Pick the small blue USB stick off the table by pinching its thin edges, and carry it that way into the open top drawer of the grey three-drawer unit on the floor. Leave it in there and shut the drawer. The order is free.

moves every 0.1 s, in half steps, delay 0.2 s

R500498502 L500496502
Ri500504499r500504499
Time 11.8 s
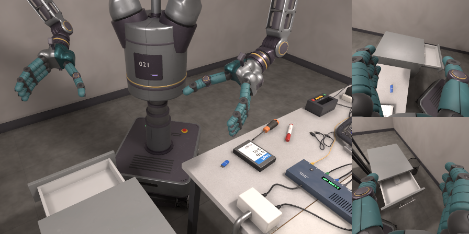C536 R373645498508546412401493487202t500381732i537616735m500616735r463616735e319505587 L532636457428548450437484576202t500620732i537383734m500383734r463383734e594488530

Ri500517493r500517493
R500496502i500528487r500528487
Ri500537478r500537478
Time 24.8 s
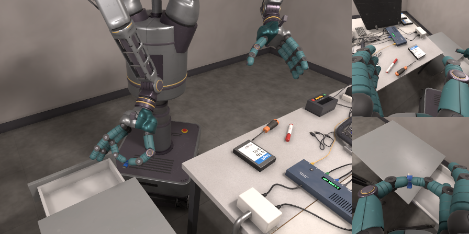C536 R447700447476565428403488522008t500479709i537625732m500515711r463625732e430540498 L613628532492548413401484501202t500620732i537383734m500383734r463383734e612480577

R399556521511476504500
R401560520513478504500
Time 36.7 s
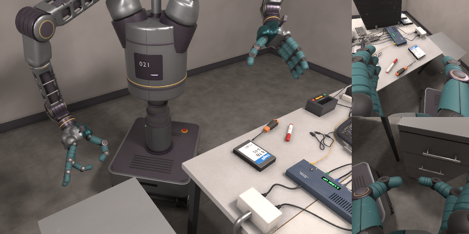C536 R405745491559564451437500423045t500462708i537664706m500535711r463661710e367581514 L612628532492548413401484501202t500620732i537383734m500383734r463383734e612481577

hold
hold
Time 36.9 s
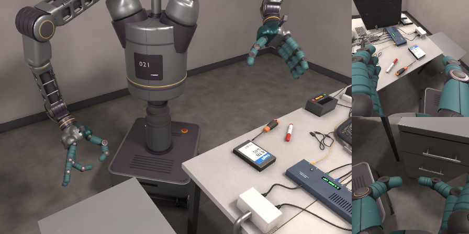C536 R405745491559564451437500423045t500462708i537664706m500535711r463661710e367581514 L612628532492548413401484501202t500620732i537383734m500383734r463383734e612481577

hold
hold
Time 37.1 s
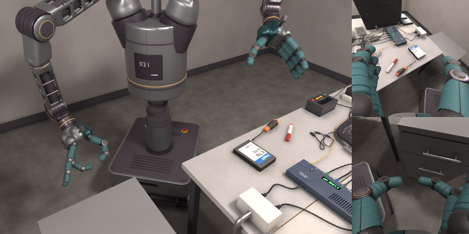C536 R405745491559564451437500423045t500462708i537664706m500535711r463661710e367581514 L612628532492548413401484501202t500620732i537383734m500383734r463383734e612481577

hold
hold
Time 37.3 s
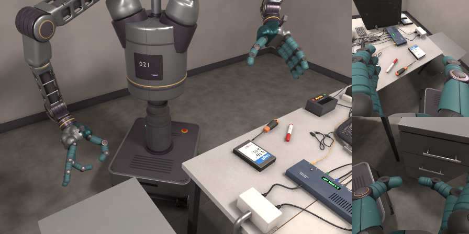C536 R406745491559564451437500423045t500462708i537664706m500535711r463661710e367581514 L612628532492548413401484501202t500620732i537383734m500383734r463383734e612481577

done
